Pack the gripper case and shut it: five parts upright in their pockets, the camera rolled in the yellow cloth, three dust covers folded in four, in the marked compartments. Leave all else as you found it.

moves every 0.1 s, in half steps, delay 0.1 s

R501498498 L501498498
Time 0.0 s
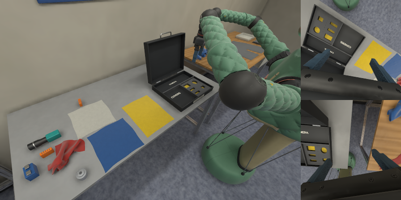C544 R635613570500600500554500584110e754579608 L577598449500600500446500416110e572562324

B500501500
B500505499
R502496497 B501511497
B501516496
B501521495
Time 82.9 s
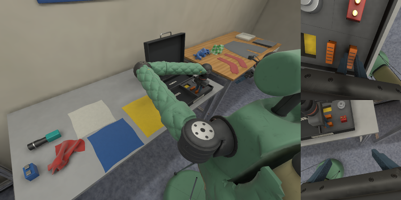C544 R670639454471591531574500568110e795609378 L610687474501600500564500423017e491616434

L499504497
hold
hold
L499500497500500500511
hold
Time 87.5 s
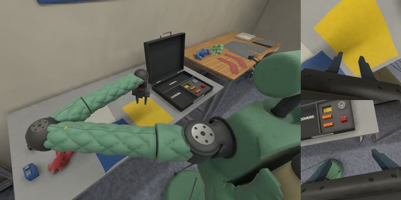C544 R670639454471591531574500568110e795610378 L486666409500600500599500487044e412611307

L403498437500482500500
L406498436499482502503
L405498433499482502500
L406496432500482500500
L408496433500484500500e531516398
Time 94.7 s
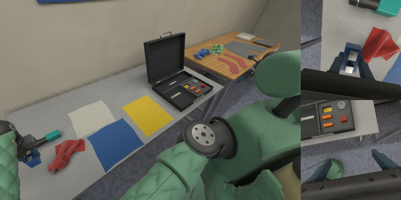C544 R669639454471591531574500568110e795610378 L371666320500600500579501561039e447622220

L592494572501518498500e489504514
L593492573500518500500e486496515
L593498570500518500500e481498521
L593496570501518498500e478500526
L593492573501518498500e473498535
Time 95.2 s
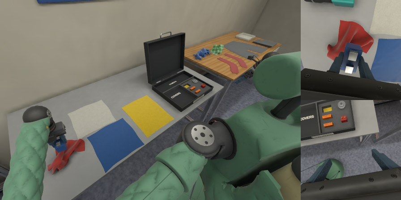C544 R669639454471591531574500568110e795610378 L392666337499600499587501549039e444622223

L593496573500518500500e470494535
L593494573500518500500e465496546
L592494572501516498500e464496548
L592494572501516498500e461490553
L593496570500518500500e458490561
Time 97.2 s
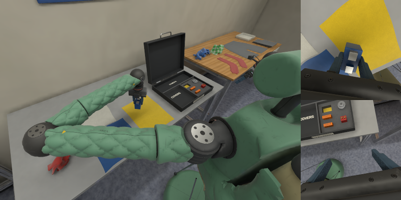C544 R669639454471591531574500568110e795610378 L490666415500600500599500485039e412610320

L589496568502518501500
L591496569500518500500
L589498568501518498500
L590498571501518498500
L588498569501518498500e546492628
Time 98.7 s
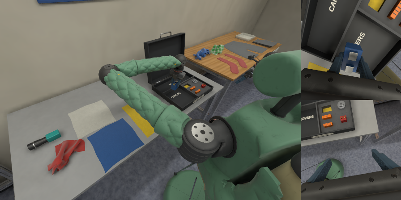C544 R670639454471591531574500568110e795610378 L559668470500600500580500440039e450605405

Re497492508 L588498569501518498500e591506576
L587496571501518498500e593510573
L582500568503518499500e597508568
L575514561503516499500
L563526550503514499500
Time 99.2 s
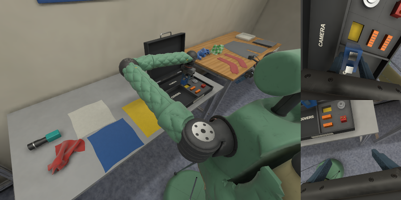C544 R670639454471591531574500568110e795609378 L583669488500600500569500428039e474605425

L537540531500508500500
L515546514
L499538502
L495526497
L495512497
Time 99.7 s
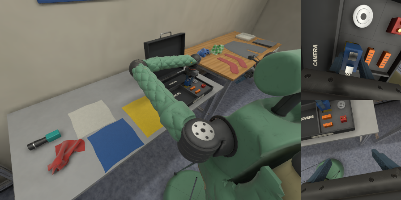C544 R670639454471591531574500568110e795609378 L593680496500600500564500423039e484612431

hold
hold
hold
hold
hold
hold
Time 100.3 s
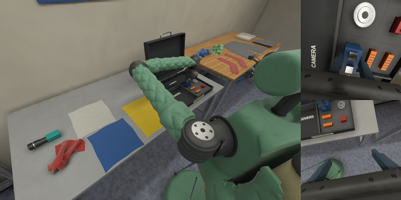C544 R670639454471591531574500568110e795609378 L592681496500600500564500424039e484613431

L495494497
hold
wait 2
L499498497
L499500497
L499504497501502498500
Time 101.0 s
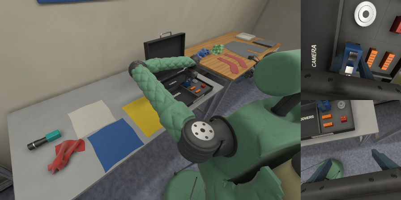C544 R670639454471591531574500568110e795609378 L592682496500600500564500424039e484613431

L499508497
L498510496
L499512497
L499512497500500500500
L499510497
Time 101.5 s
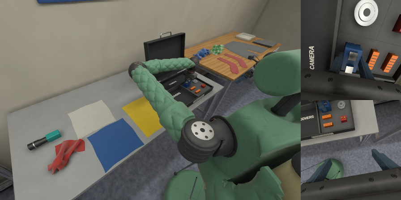C544 R670639454471591531574500568110e795609378 L592685496500600500564500423039e483615431

L499506497
L499502497
hold
hold
L499500497500500500510
L499500497500500500507
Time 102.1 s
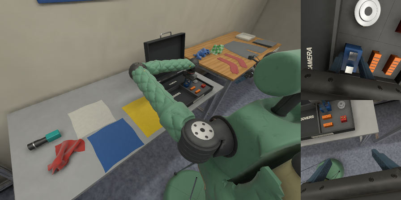C544 R670639454471591531574500568110e795609378 L592687496500600500564500423039e484616431

hold
hold
hold
hold
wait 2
L498474499
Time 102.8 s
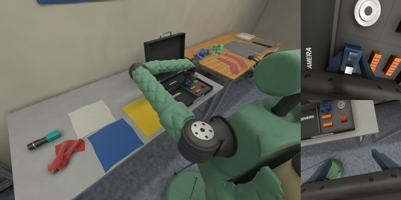C544 R670639454471591531574500568110e795609378 L592687496500600500564500423046e484616431

L497448498
L488418490
L475406479
L449420462e454462472
L424450448500500500503e436472459
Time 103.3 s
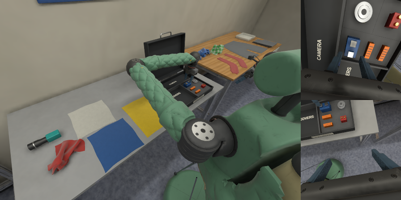C544 R670639454471591531573500568110e795609378 L589671494500600500564500423046e481609429

Re497500508 L407474437
L407488434500500500504
L404488435
L407496434
L405492433
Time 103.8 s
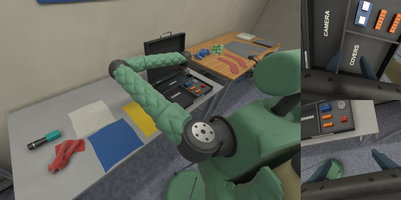C544 R670639454471591531574500568110e795609378 L562665476500600501564501423050e454603409

L407492434
L405492433
L403494432498500499503
L405492433
L405492433e442504410
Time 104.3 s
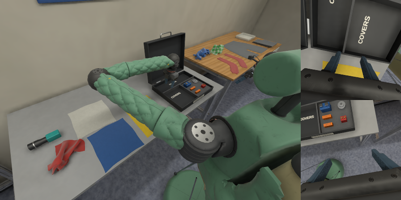C544 R670639454471591531573500568110e795610378 L538664459501600501564500423053e434605386

L407492434499500502500e446500407
L407492434e449500402
L406494436
L403494437500500500503
L401494436
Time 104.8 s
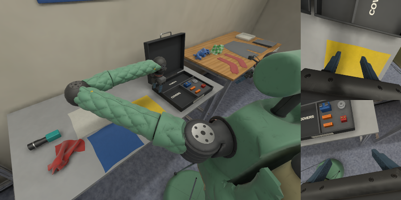C544 R670639454471591531574500568110e795610378 L516663444500600501564500423053e422605363

L406494436500500500505
L404494438e474504390
L404494438
L406492439
L403494439
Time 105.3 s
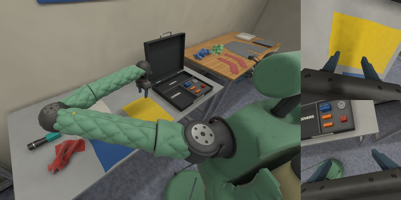C544 R670639454471591531574500568110e795610378 L488661426501600501564500423058e412609324

L401496440
L401496440499500502503
L405494441
L404494442499500502504
L401496443
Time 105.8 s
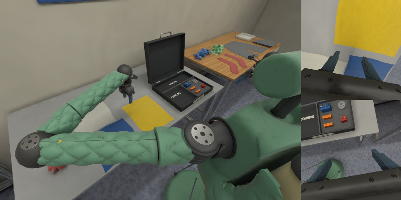C544 R670639454471591531574500568110e795610378 L462661411500600501564500423062e413613295

L402496441500500500500
L402496441
L403496444500500500503
Re497496508 L400496444e518512433
L400496444e519514441
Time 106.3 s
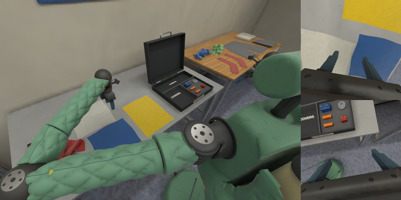C544 R670639454471591531574500568110e795610378 L436660397501600501564500423065e417615272

L402496446e519512445
L403498447499500502503e517508452
L401496447e516506458
L401496447e515506462
L402496446e514504468
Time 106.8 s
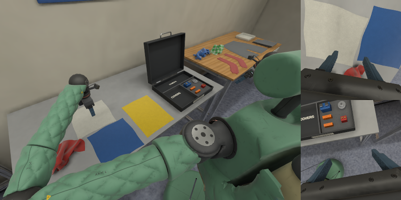C544 R669639454471591531574500568110e795610378 L410660383501600500564500423068e423618258

L401496447e512504474
L400498444e511504476
L402496448502500501504e507498486
L401496447e506498487
L402494448499500502505e502504497
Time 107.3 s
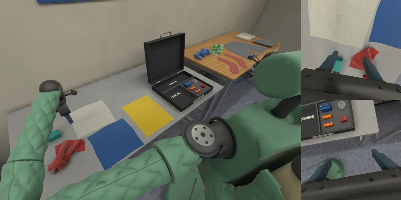C544 R669639454471591531574500568110e795610378 L383660369501600501564500423072e426618251

L402496446499500502500
L402498448
L410510451
L424520460e496498507
Re497500508 L453530474e497504508
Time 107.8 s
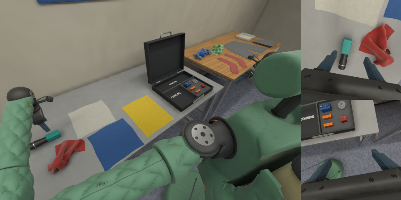C544 R669639454471591531574500568110e795610378 L358663356501600500564500423073e426618250

L484530492e497508508
Re498488506 L498516499e498498503
hold
L504498498
hold
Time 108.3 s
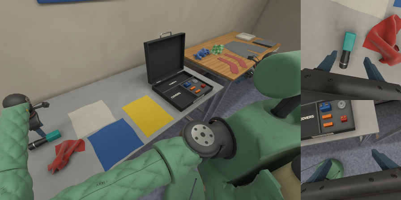C544 R669639454471591531574500568110e795610378 L356668355500600500564500423073e426619250

hold
hold
L504496501
L506496502
hold
hold
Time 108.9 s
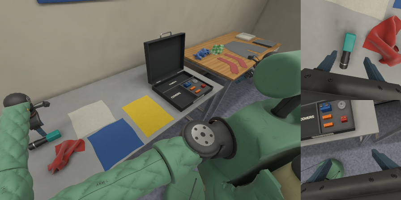C544 R669639454471591531574500568110e795610378 L356668356500600500564500423073e426619250

hold
L500508500500500500497
L496522502500500500493
L492546505500500500493
L491564506500500500493
L494564506e493500514
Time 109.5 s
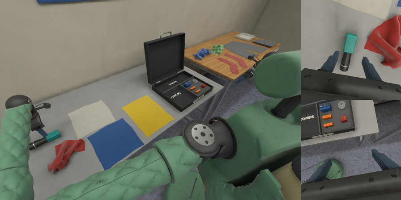C544 R669639454471591531574500568110e795609378 L355673356501600500564500423063e425618252

L497556501e495506511
L501550498e496508509
L503544499
L503534499
L503520499
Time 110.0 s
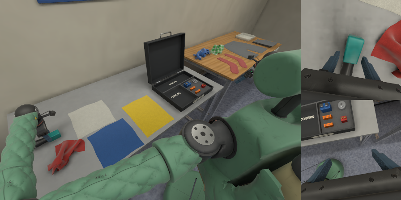C544 R669639454471591531573500568110e795609378 L354689357501600500564500423059e424619254

L503506499
hold
hold
hold
L501496498499500502492
hold
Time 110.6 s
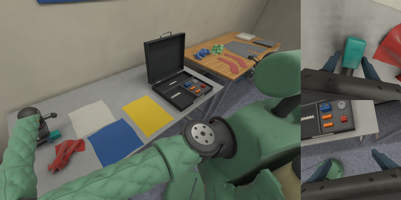C544 R669639454471591531574500568110e795609378 L354693357500600500564500423059e424618254

L503496499500500500492
L503496499502500501492
hold
L501496498500500500500
L503496499500500500492
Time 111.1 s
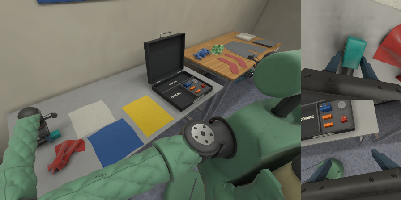C544 R669639454471591531574500568110e795609378 L354693357500600500564500423046e424618254

L503496499
L503496499500500500492
hold
L501496498500500500492
hold
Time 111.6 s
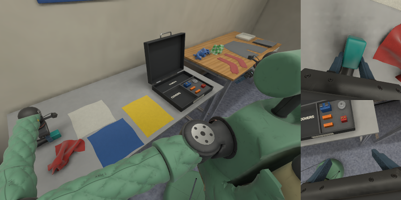C544 R669639454471591531574500568110e795609378 L354693357500600500564500423040e424618254

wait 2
L503484499
L503470499
L503448499
L506430499
L519422503e502506497
